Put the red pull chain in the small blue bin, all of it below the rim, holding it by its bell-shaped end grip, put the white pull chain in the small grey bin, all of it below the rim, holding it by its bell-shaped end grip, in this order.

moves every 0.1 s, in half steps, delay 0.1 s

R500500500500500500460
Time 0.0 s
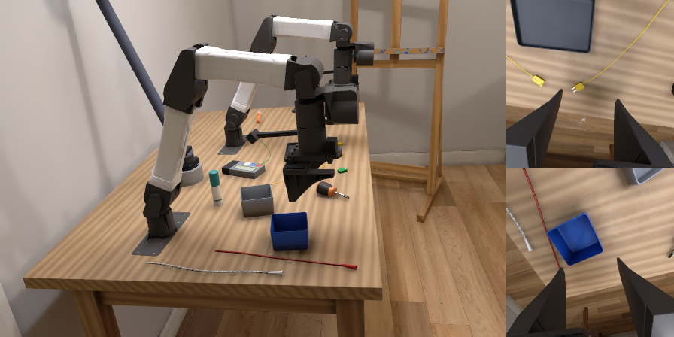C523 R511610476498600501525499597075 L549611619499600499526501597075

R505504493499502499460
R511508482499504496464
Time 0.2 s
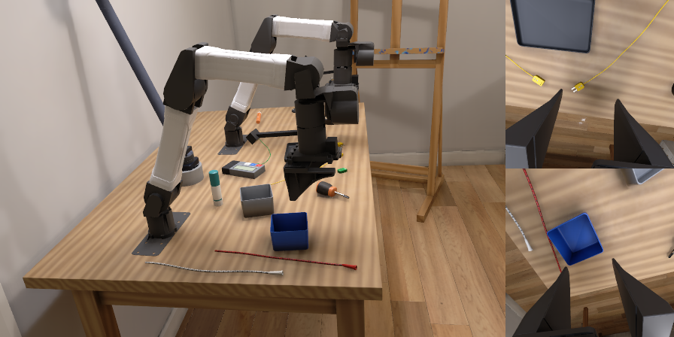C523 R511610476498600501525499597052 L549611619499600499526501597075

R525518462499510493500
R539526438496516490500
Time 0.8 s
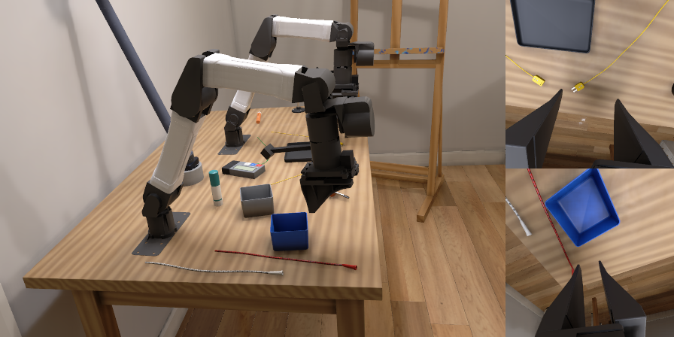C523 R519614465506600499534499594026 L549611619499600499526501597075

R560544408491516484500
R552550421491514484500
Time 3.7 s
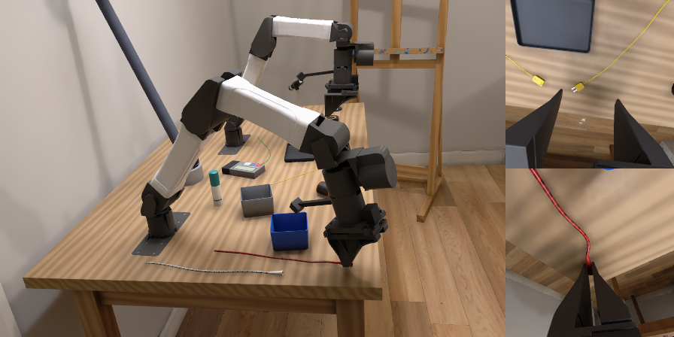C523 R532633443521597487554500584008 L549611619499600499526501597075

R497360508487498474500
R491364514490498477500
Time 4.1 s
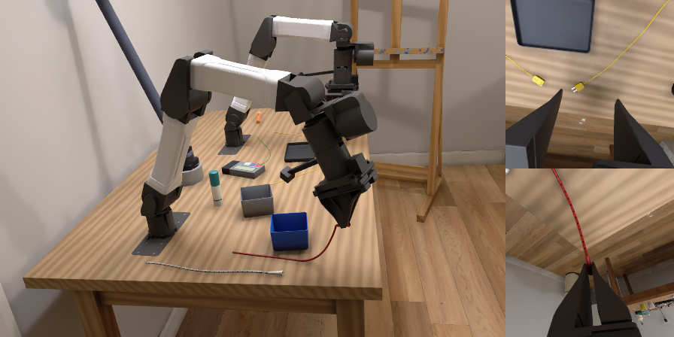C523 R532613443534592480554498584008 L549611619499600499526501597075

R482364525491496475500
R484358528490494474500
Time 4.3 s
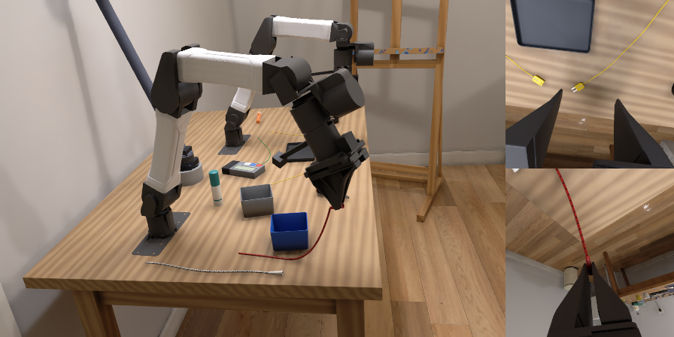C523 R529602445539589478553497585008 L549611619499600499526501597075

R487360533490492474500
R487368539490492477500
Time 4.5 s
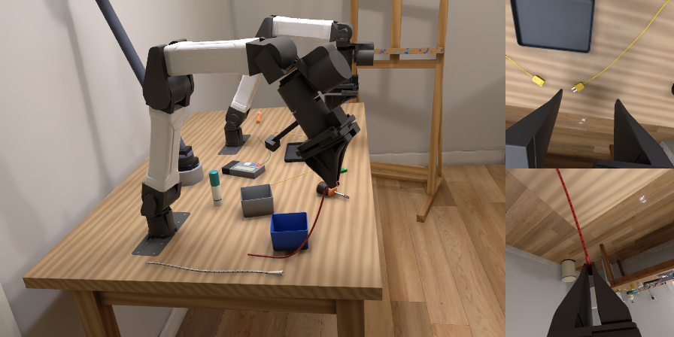C523 R528591447546586476552496585008 L549611619499600499526501597075

R486378542491490478500
R488388546493490480500
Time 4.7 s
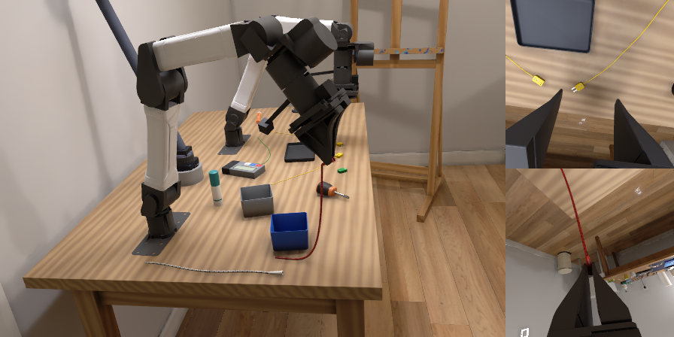C523 R528583449550583475551495586008 L549611619499600499526501597075

R486396547492488483500
R483402553494488484500
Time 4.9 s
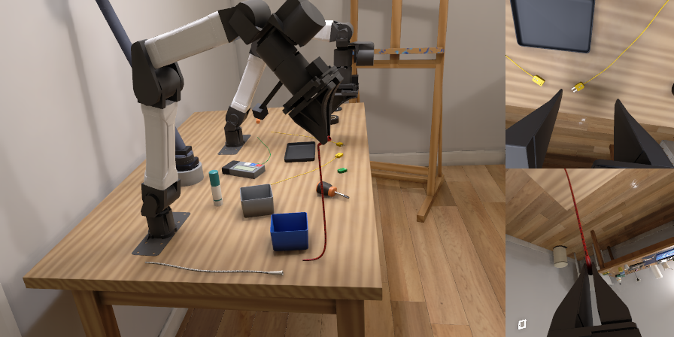C523 R527572453556579474548495588008 L549611619499600499526501597075

R477408555494488484500
R472414555495488483500
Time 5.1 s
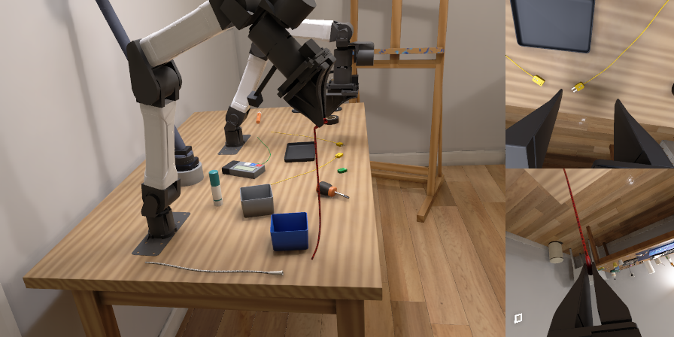C523 R526567456559577475546495589008 L549611619499600499526501597075

R463422555495488486500
R455430551496490487500
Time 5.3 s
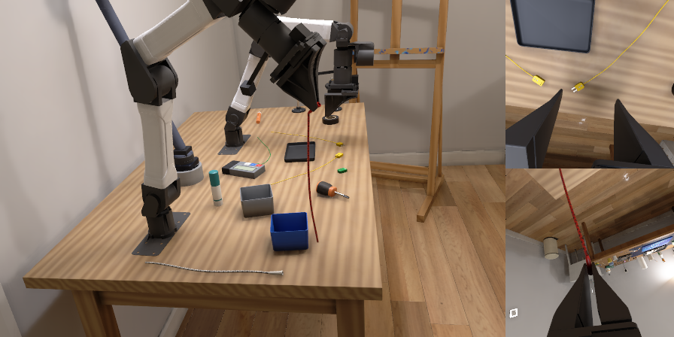C523 R523559461564573476542494591008 L549611619499600499526501597075

R448440547498492489500
R445448541496494490500
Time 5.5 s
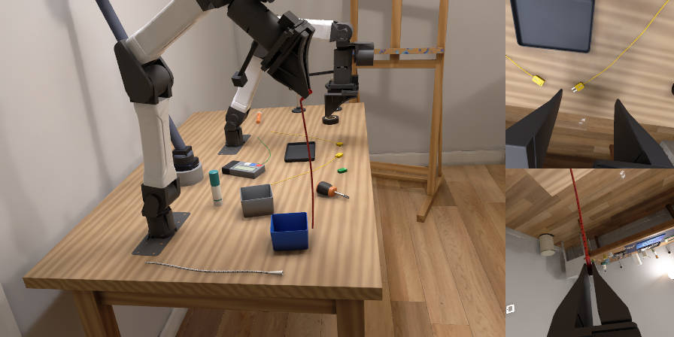C523 R520554465566571476539494592008 L549611619499600499526501597075

R449456533498494491500
R455464527499496493500
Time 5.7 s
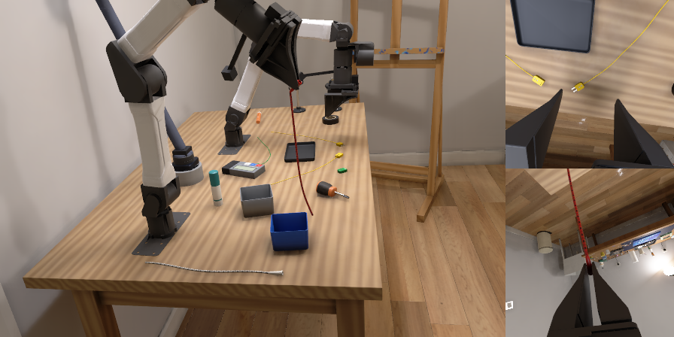C523 R516550467569569477538493592008 L549611619499600499526501597075

R465474521
R477480516
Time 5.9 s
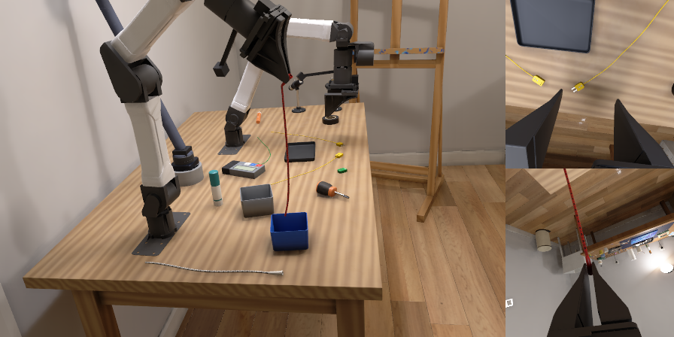C523 R512548469570568477538493592008 L549611619499600499526501597075

hold
R491488508
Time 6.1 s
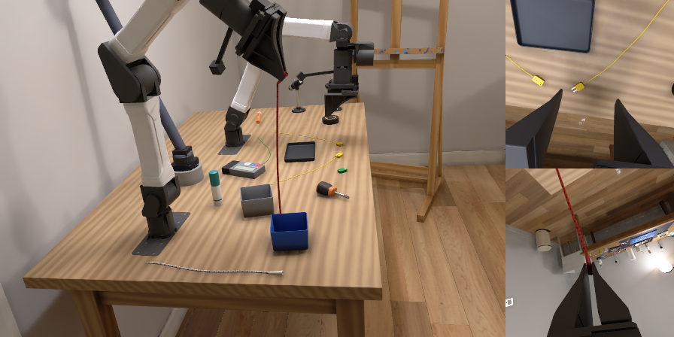C523 R511547470570568477538493592008 L549611619499600499526501597075

hold
hold
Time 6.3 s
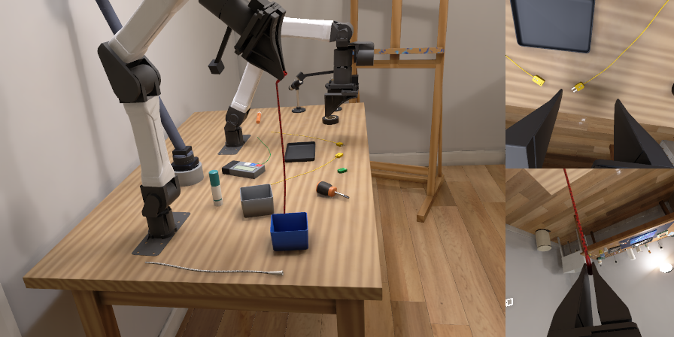C523 R511547470570568477537493592008 L549611619499600499526501597075

hold
hold
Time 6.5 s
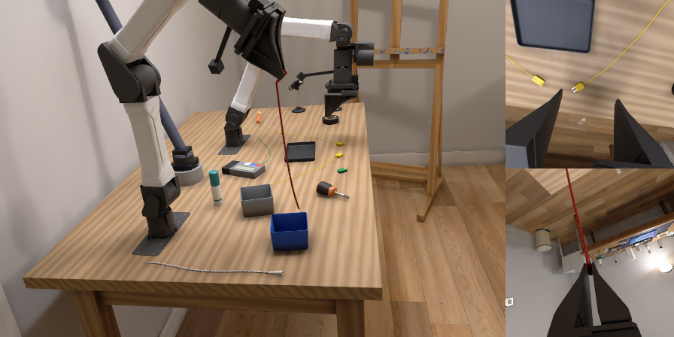C523 R511546470570568477537493592008 L549611619499600499526501597075

hold
hold
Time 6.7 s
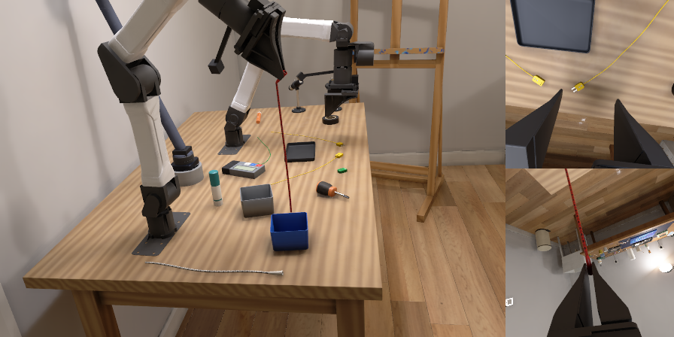C523 R511546470570568477537493592008 L549611619499600499526501597075

hold
hold
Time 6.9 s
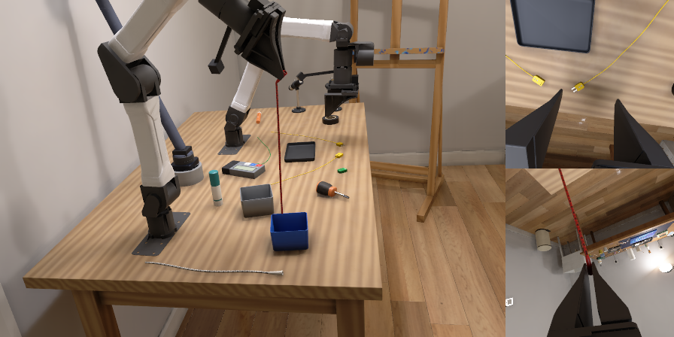C523 R511546470570568477537493592008 L549611619499600499526501597075

hold
hold
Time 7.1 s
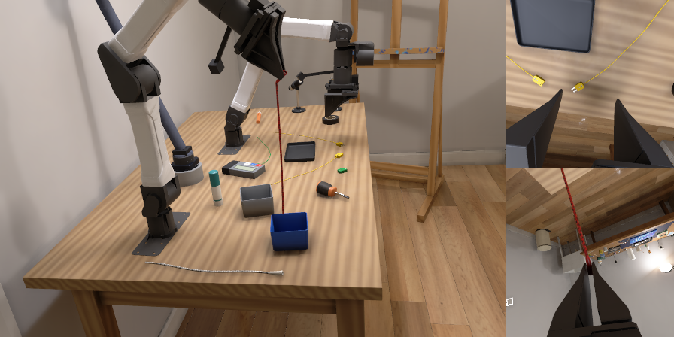C523 R511546470570568477537493592008 L549611619499600499526501597075

hold
hold
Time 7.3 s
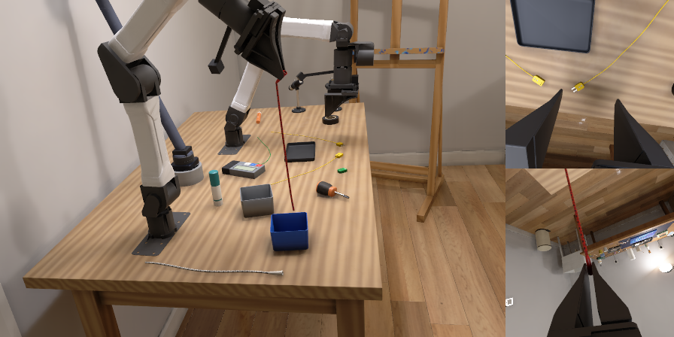C523 R511546470570568477537493592008 L549611619499600499526501597075

hold
hold
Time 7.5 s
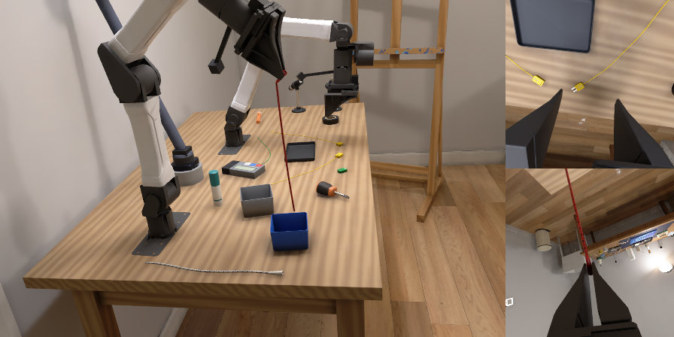C523 R511546470570568477537493592008 L549611619499600499526501597075

hold
hold
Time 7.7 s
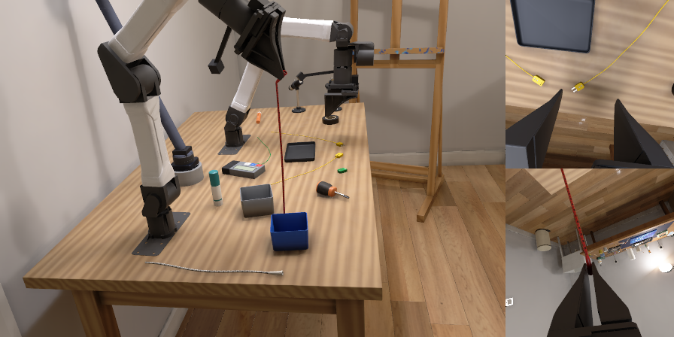C523 R511546470570568477537493592008 L549611619499600499526501597075

hold
hold
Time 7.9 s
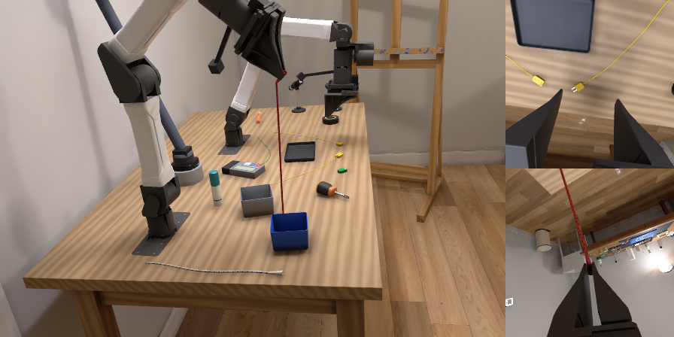C523 R511546470570568477537493592008 L549611619499600499526501597075

hold
hold
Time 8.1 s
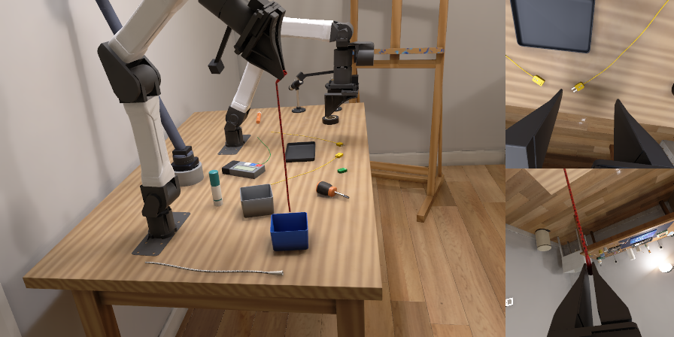C523 R511546470570568477537493592008 L549611619499600499526501597075

hold
hold
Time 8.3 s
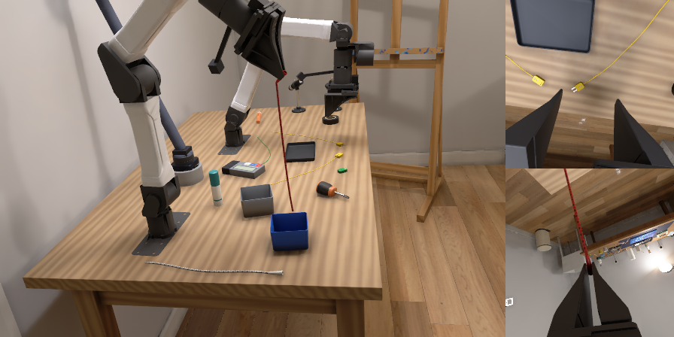C523 R511546470570568477537493592008 L549611619499600499526501597075

hold
hold
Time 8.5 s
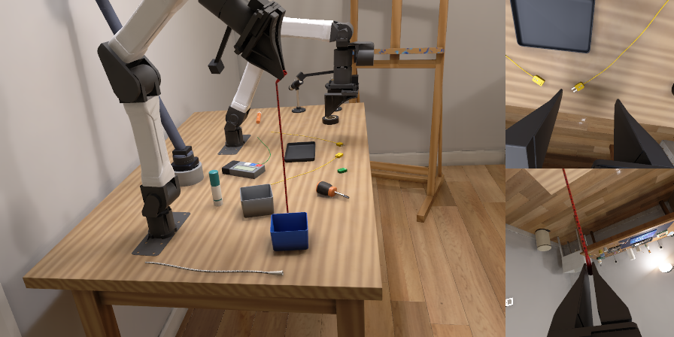C523 R511546470570568477537493592008 L549611619499600499526501597075

hold
R494504508500498500500
R494520508501498501500
R494552508502498509500
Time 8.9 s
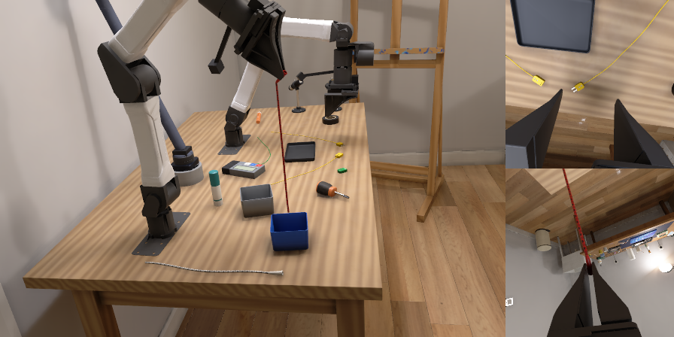C523 R511546470570568477537493592008 L549611619499600499526501597075

R498582507504498513500
R500608506506498519500
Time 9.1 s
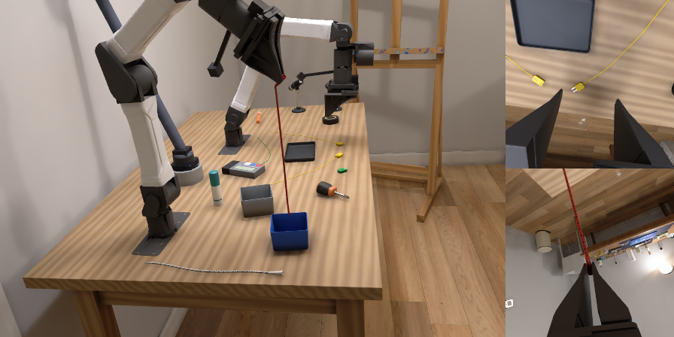C523 R510550470569569477537493593008 L549611619499600499526501597075

R497626503506500522500
R494634503506500522500
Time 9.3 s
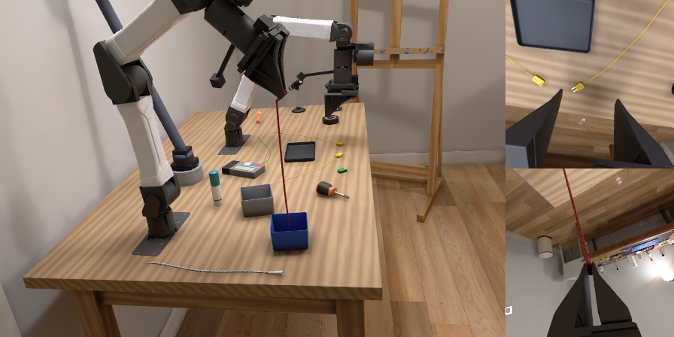C523 R510558471565573479537494593008 L549611619499600499526501597075

R491638505504500523500
R487638506504500523500
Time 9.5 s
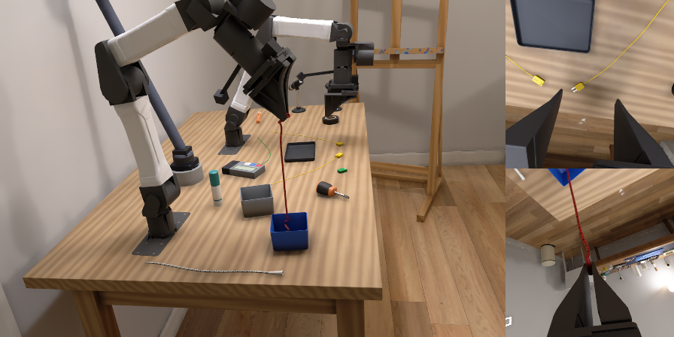C523 R510570471559578481538494592008 L549611619499600499526501597075

R486636505506500524500
R483638502506500524500
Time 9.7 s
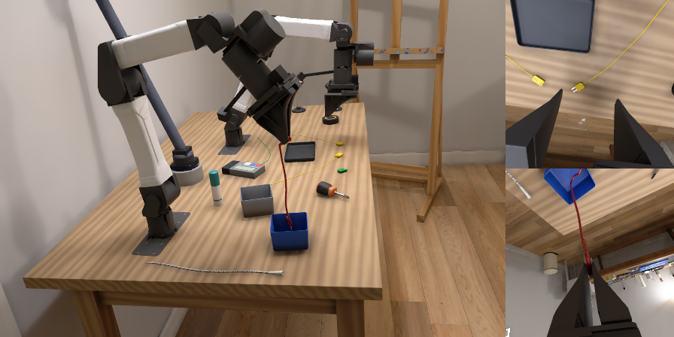C523 R509582471554582482538495592008 L549611619499600499526501597075

R484642501506500524500
R487648501506500524500
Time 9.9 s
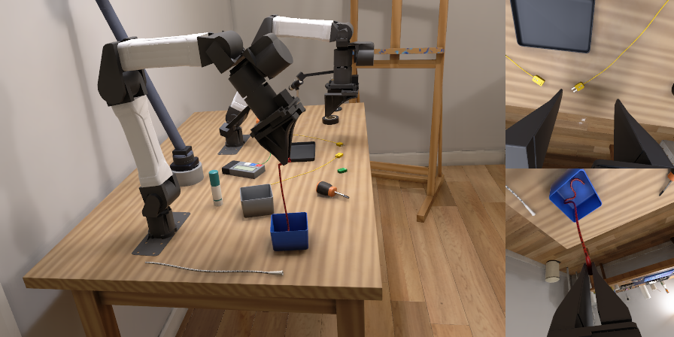C523 R508593471548586484539496592008 L549611619499600499526501597075

R487648501506500527500
R490636501504500526500
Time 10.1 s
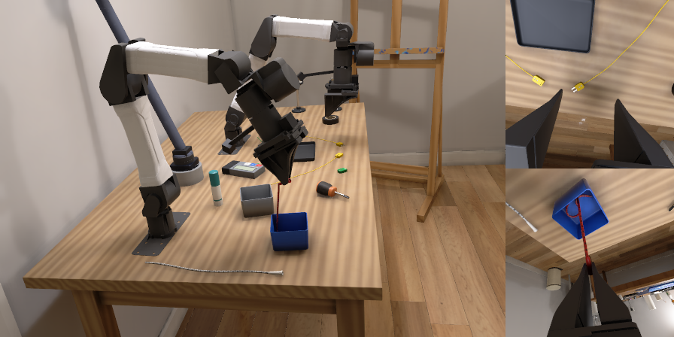C523 R507602471544589485539496592008 L549611619499600499526501597075

R492620500504500523500
R496600501503500519500
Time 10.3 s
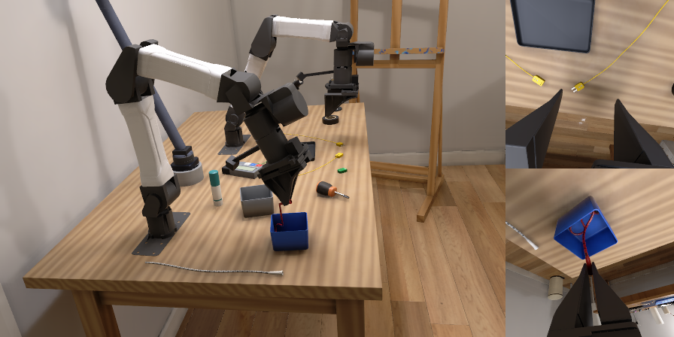C523 R506616471536592487539498592008 L549611619499600499526501597075

R496582501503500516500
R497560503502500511500
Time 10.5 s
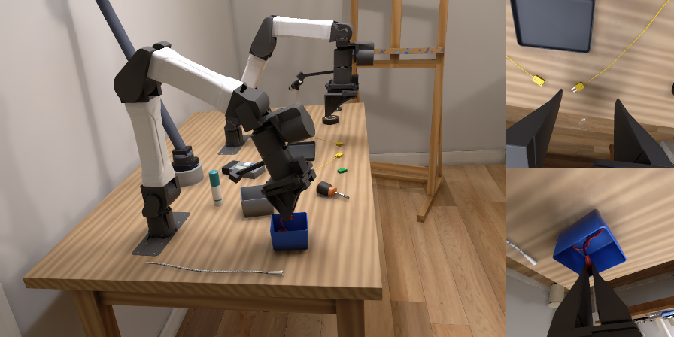C523 R506625471531594488540499592008 L549611619499600499526501597075

R497544503
R497528503500500506500
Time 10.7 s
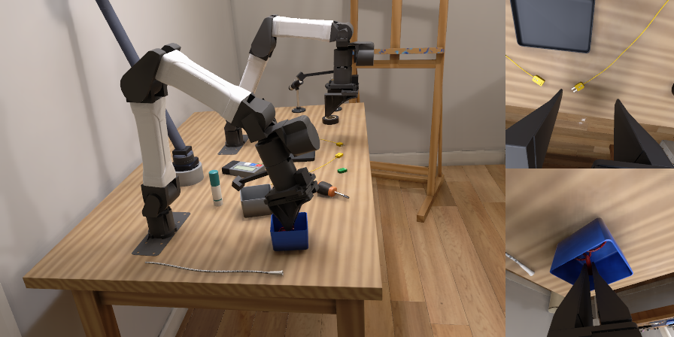C523 R506630471528595489540499592008 L549611619499600499526501597075

hold
hold
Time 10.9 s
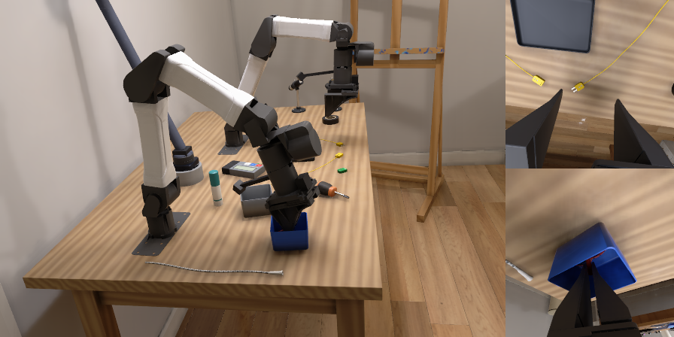C523 R506632471527596489539499592008 L549611619499600499526501597075

hold
R499510501500500503510
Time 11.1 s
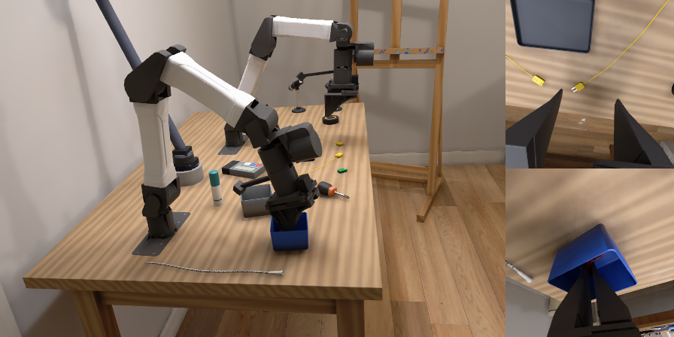C523 R506632471526596489539500592008 L549611619499600499526501597075

R499510501500500503509
hold
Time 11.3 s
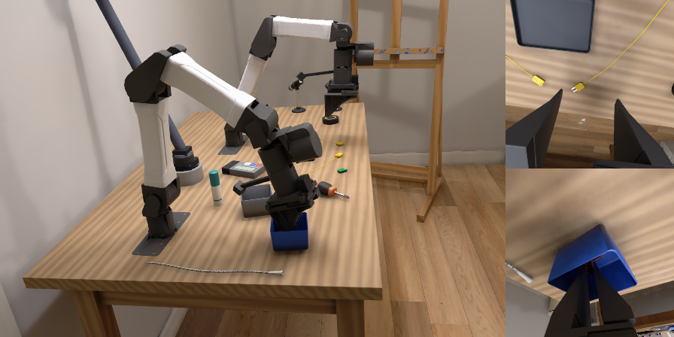C523 R506632471526596489539499592017 L549611619499600499526501597075

hold
hold
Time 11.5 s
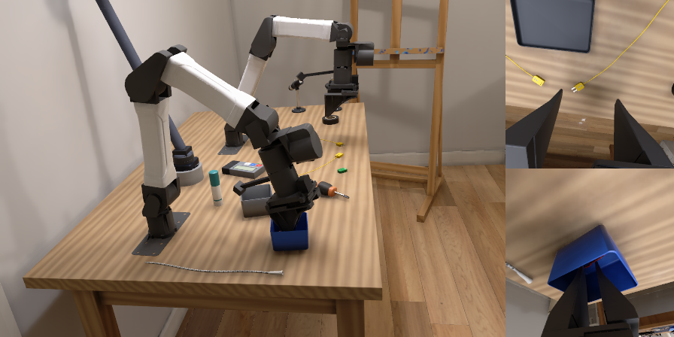C523 R506632471526596489539500592017 L549611619499600499526501597075

hold
hold
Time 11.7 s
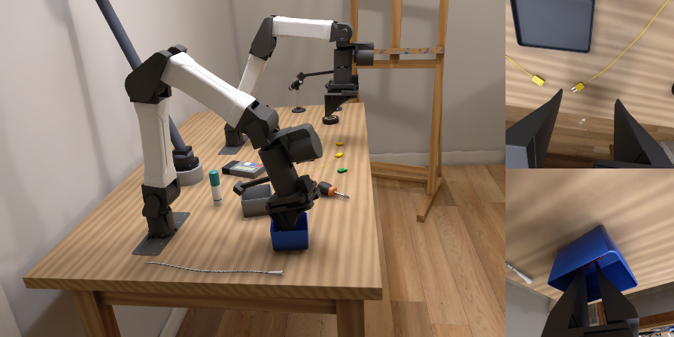C523 R506632471526596489539500592017 L549611619499600499526501597075

R499492501
R499474499
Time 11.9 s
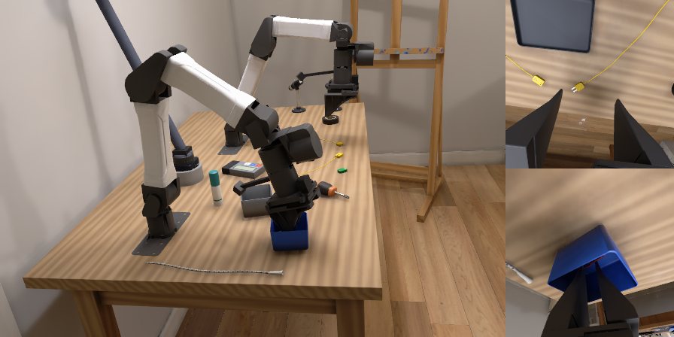C523 R506632471526596489539500592017 L549611619499600499526501597075

R496440490
R499410474
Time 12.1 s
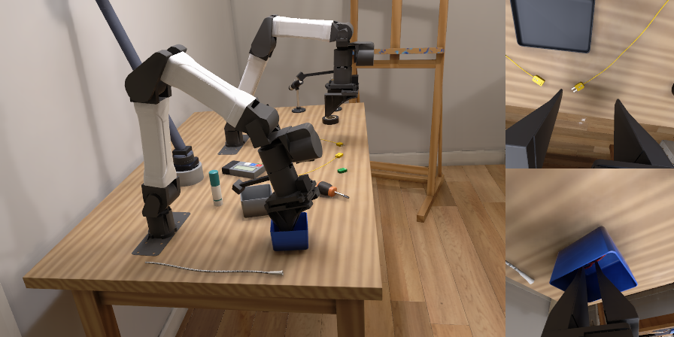C523 R505632472525596490540500592017 L549611619499600499526501597075

R493404442497498500500
R483424410500494503500
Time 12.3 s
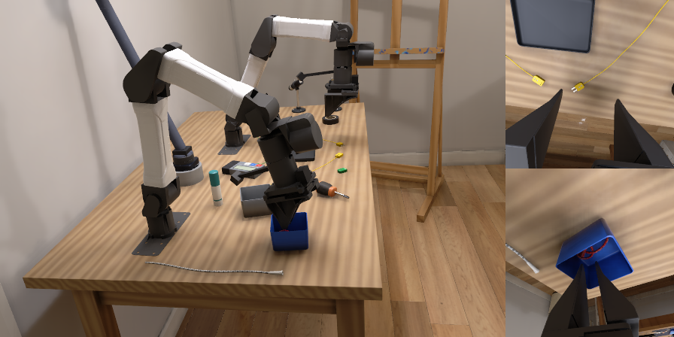C523 R505626471523597490539500592017 L549611619499600499526501597075

R472462391501488504500
R468500386504484507500
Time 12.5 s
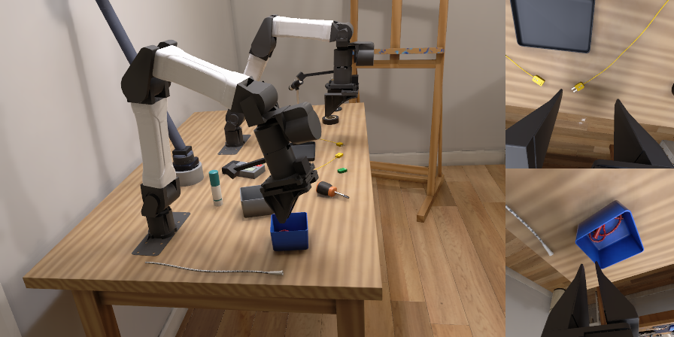C523 R503618461523597490538501593017 L549611619499600499526501597075

R467534398505484509500
R473548416505486506500
